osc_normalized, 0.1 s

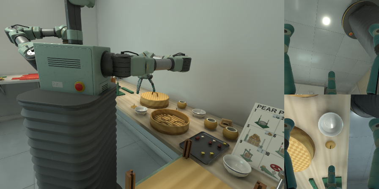R 404 -276 208, 0 0 -100, -17 99 0, 142, tips 0 -82 147, 71 41 147, -71 41 147. L 377 297 351, 0 0 -100, 0 -100 0, 142, tips 0 82 147, 71 -41 147, -71 -41 147. Base. Camera -586 -410 490, 94 13 -30, 16 -99 5

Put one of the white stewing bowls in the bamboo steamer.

[0.000, 0.000, 0.000, 0.000, 0.000, 0.000, -1.00, 0.000, 0.000, 0.000, 0.000, 0.000, 0.000, 0.000, 0.000, 0.000, 0.000, 0.000, 0.000, 0.000, 0.000, 0.000, -1.00, 0.000, 0.000, 0.000, 0.000, 0.000, 0.000, 0.000, 0.000, 0.000, 0.010, -0.019, 0.004]
